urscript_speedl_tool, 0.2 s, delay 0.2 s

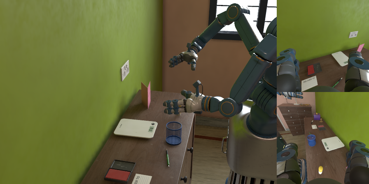R 234 674 1714, -53 33 -78, -83 -1 56, 115, tips 0 -70 116, 15 69 118, -15 69 118. L 140 599 1145, -82 14 55, 56 -1 83, 115, tips 0 72 116, 15 -71 117, -15 -71 117. Camera 1790, -1 44 90, 100 3 0

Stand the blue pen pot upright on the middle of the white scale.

speedl(in_tool([-0.056, -0.103, 0.211, -0.14, -0.39, 0.14]), a=5) # right
rq_move(11) # right
set_thumb([0.000, -0.001, -0.003]) # right
set_index([0.000, -0.002, -0.004]) # right
set_middle([0.000, -0.002, -0.004]) # right
speedl(in_tool([0.000, 0.000, 0.000, 0.00, 0.00, 0.00]), a=5) # left
rq_move(0) # left
set_thumb([0.000, 0.000, 0.000]) # left
set_index([0.000, 0.000, 0.000]) # left
set_middle([0.000, 0.000, 0.000]) # left
